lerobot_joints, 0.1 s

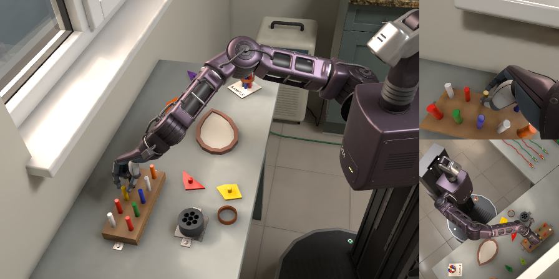R joints 110 13 -123 71 73 -43 114, 688 -2 77, 25 45 -86, 87 -49 0, 7, tips 13 26 104, 13 54 105, 5 36 61, -8 34 55, -18 33 49. Torso joints 546. Base. Camera 477 672 874, -1 -72 -70, -100 7 -5
{"j1.pos": 109.6, "j2.pos": 13.4, "j3.pos": -123.3, "j4.pos": 71.2, "j5.pos": 72.9, "j6.pos": -42.9, "j7.pos": 113.8, "grip.pos": 9, "thumb_x.pos": 12.9, "thumb_y.pos": 25.5, "thumb_z.pos": 104.1, "index_x.pos": 13.3, "index_y.pos": 53.7, "index_z.pos": 105.0, "middle_x.pos": 5.2, "middle_y.pos": 36.4, "middle_z.pos": 61.3, "ring_x.pos": -8.4, "ring_y.pos": 33.7, "ring_z.pos": 54.6, "little_x.pos": -18.0, "little_y.pos": 33.3, "little_z.pos": 49.3, "t1.pos": 546.4, "forward.pos": 0.0, "left.pos": 0.0, "turn_left.pos": 0.0}

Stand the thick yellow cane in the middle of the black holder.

{"j1.pos": 109.4, "j2.pos": 13.3, "j3.pos": -123.3, "j4.pos": 71.2, "j5.pos": 72.5, "j6.pos": -42.8, "j7.pos": 114.1, "grip.pos": 6, "thumb_x.pos": 12.9, "thumb_y.pos": 27.5, "thumb_z.pos": 103.1, "index_x.pos": 13.3, "index_y.pos": 50.7, "index_z.pos": 104.0, "middle_x.pos": 5.2, "middle_y.pos": 36.4, "middle_z.pos": 61.6, "ring_x.pos": -8.4, "ring_y.pos": 33.7, "ring_z.pos": 54.8, "little_x.pos": -18.0, "little_y.pos": 33.2, "little_z.pos": 49.9, "t1.pos": 546.4, "forward.pos": -0.2, "left.pos": -0.2, "turn_left.pos": 0.0}
